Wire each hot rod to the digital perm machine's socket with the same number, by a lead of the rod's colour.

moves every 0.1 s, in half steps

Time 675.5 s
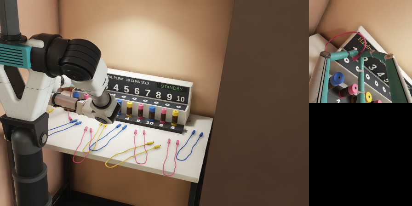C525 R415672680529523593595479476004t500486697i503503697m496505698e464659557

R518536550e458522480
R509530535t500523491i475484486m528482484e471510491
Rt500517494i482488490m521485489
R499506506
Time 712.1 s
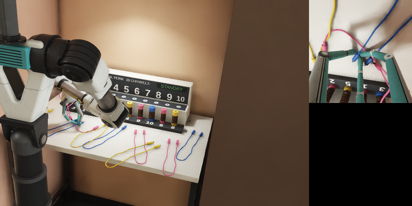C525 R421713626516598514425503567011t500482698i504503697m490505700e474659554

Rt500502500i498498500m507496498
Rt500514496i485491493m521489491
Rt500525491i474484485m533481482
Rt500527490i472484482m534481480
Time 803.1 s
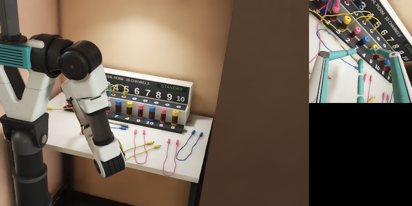C525 R458673620521564574597478491026t500480699i517510699m483510699e475678500

R441500535492458479500e505496541
R428500538490450475500e510494547
R420500541490444471500e511490555
R412498543491436465500e513488561
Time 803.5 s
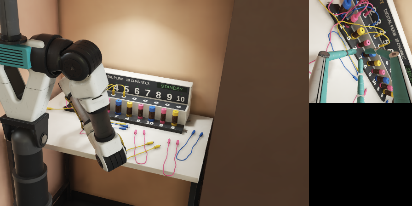C525 R446674627509566575591464520026t500480699i517510699m483510699e476677508

R404498544493430461500e514484567
R398498543494424457500e514482571
R392498541496418453500e515476578
R390498537496412449500e517472582
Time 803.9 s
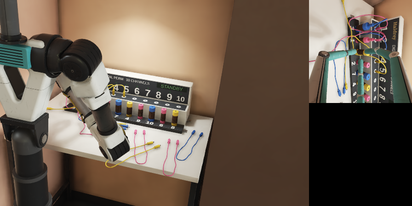C525 R428674635494568573562445557026t500480699i517510699m483510699e477674520

R389500533498408448500e519466584
R389502529501404444500e519462586
R392502523505402444500e519456588
R398504517507398442500e519452588
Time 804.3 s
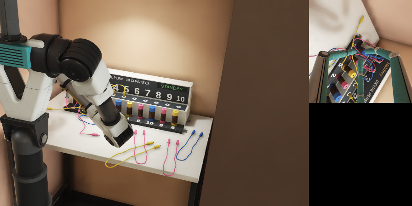C525 R408675639478573565503434575026t500480699i517510699m483510699e480668535

R407506512507398440500e519446588
R413510507509396441500e517440588
R423512503511396441500e517434586
R434514500511398443500e517432582
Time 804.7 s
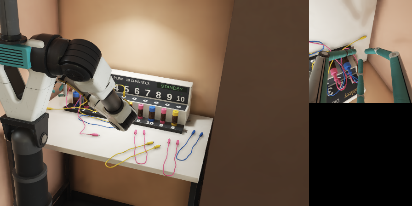C525 R393677640469579553440440553026t500480699i517510699m483510699e482659550

R446514499511400445500e515428578
R456514498510402449500e514426573
R468514499510404451500e512424567
R480514498508408455500e511424563
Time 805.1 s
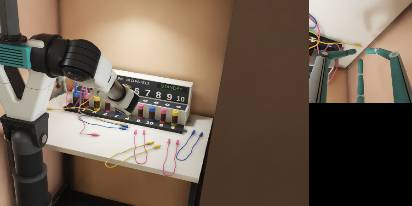C525 R386681639468586540407463505026t500480699i517510699m483510699e484647563

R488512499508414457500e509424557
R496510500505418460500e508424553
R502508500505424464500e508426547
R506506503505428468500e506430543
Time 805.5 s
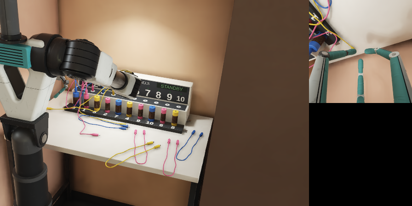C525 R386683638472591529410485460026t500480699i517510699m483510699e485634572

R510504503502436472500
R514502503502442474500e503440532
R514500503502450478500e504444526
R516500503502456482500e504448522
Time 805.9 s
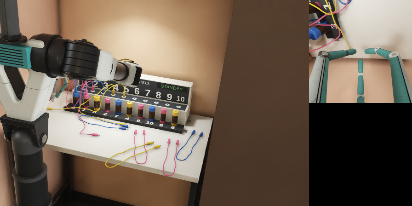C525 R389684639477595522427498432026t500480699i517510699m483510699e485624578

R514498503501462484500e505456516
R512496503499470488500e503464514
R510496503499476490500e501472510
R506498503499484494500e501482506
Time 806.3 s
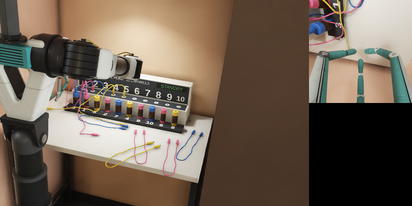C525 R392684639480596518440503420026t500480699i517510699m483510699e486617580

R502498500500490496500
hold
R498498498
hold
hold
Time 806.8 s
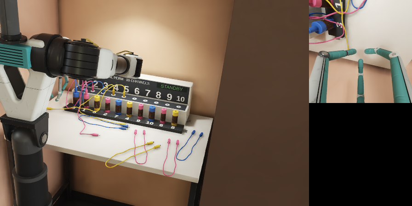C525 R392684639481597518442503418026t500480699i517510699m483510699e486616581

R489506511500494500500
R480516526500484498500
R459536553500466498500
R443552575500452498500
